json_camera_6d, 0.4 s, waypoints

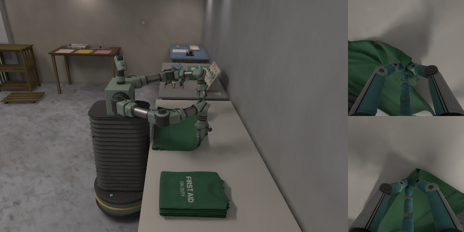R 184 156 1723, -2 89 45, -100 -2 -2, 3, tips 0 -3 147, 6 11 146, -6 12 146. L 233 -140 2153, 6 90 44, 100 -6 -2, 2, tips 0 9 146, 6 -7 145, -5 -7 144. Base. Camera 983, 2 -90 -44
{"right": {"position": [0.184, 0.156, 1.723], "rotation": [0.008, 0.448, -0.894, -1.000, -0.017, -0.017], "gripper": 0.003, "thumb": [0.000, -0.003, 0.147], "index": [0.006, 0.011, 0.146], "middle": [-0.006, 0.012, 0.146]}, "left": {"position": [0.233, -0.140, 2.153], "rotation": [-0.007, -0.441, 0.898, 0.998, -0.056, -0.020], "gripper": 0.002, "thumb": [0.000, 0.009, 0.146], "index": [0.006, -0.007, 0.145], "middle": [-0.005, -0.007, 0.144]}, "base": [0.000, 0.000, 0.000]}

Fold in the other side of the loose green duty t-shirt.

{"right": {"position": [0.171, 0.142, 1.716], "rotation": [0.008, 0.448, -0.894, -1.000, -0.017, -0.018], "gripper": 0.000, "thumb": [0.000, 0.019, 0.133], "index": [0.001, 0.000, 0.141], "middle": [-0.001, 0.000, 0.141]}, "left": {"position": [0.216, -0.165, 2.146], "rotation": [-0.007, -0.441, 0.898, 0.998, -0.058, -0.020], "gripper": 0.000, "thumb": [0.000, -0.006, 0.137], "index": [0.000, 0.000, 0.141], "middle": [0.000, -0.001, 0.141]}, "base": [0.000, 0.000, 0.000]}
